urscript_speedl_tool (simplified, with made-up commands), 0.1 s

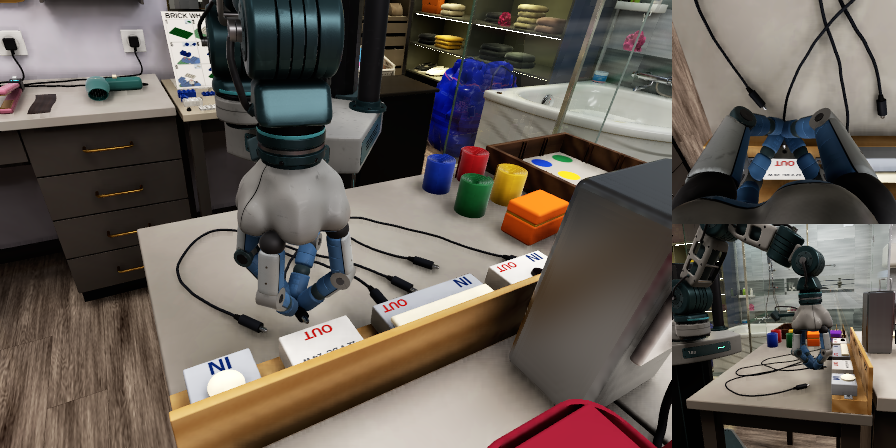R -31 303 339, 1 100 -3, 95 -2 -30, 6, tips 0 -11 151, 6 0 149, 0 14 154, -14 0 154. Base. Camera 360, 3 53 85, 100 -5 0

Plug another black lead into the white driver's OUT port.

speedl(in_tool([-0.019, 0.022, 0.003, 0.19, 0.18, 0.00]), a=5)
rq_move(255)
set_thumb([0.000, 0.000, 0.000])
set_index([0.000, 0.000, 0.000])
set_middle([0.000, 0.000, 0.000])
set_ring([0.000, 0.000, 0.000])
set_base([0.000, 0.000, 0.00])
